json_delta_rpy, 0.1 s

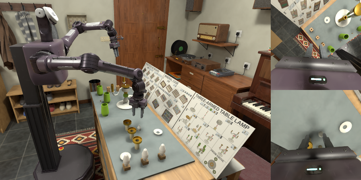R 623 -280 108, 0 0 -100, 83 -56 0, 47. L 529 362 369, 17 -11 -98, -53 -85 0, 23. Base. Camera 450 -1202 714, 15 90 -41, 99 -16 1

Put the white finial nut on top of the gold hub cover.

{"right": {"position": {"x": 1.5, "y": -10.1, "z": -7.9}}}
